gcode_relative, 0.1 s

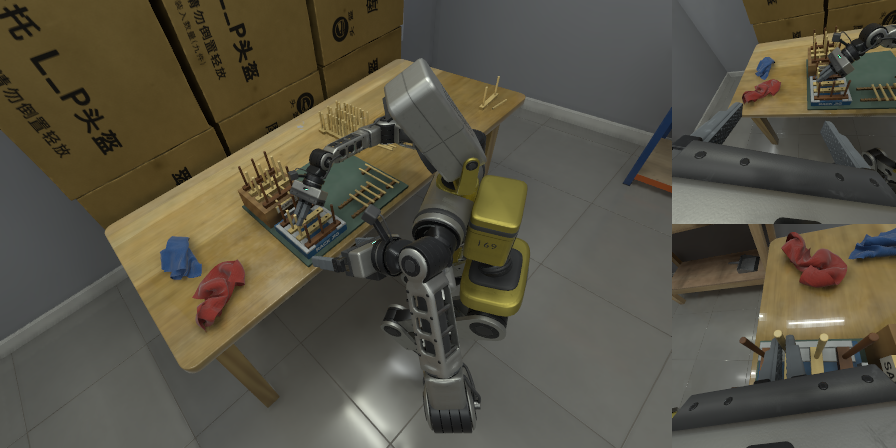R 484 131 124, 14 75 -65, 98 -19 0, 7. L 204 335 347, 85 -16 -50, -37 -86 -36, 110. Base. Camera -46 695 912, 38 -56 -74, -89 -43 -13

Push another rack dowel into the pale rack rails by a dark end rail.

T1 G91 G1 X0.2 Y-0.7 Z0.0 A0.0 B0.0 C0.0 S0.4
